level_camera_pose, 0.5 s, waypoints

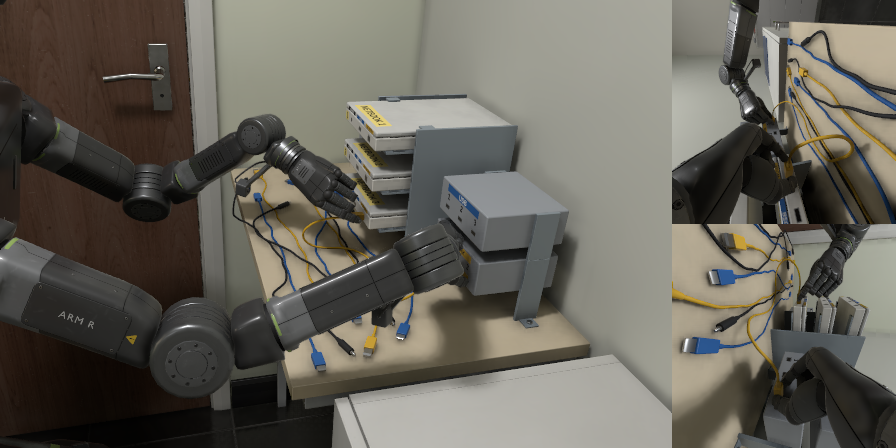R 213 499 813, 69 62 37, -41 -10 91, 1, tips 17 35 124, 16 58 126, 7 45 62, -10 43 56, -22 42 51. L 50 494 1003, 77 61 17, -27 8 96, 12, tips 15 -28 125, 15 -66 125, 7 -43 72, -10 -41 65, -21 -40 59. Base. Camera 576, 2 46 89, 100 -4 0
R553625453569562537459490591001t500500500i500500500m500500500r500500500l500500500 L513623501577561517473508596012t500500500i500500500m500500500r500500500l500500500 B500500500

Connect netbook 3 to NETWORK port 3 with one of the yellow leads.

R553625453569562537460490591001t500499500i500501500 L512623501577561517472508596011m499500502r500501500
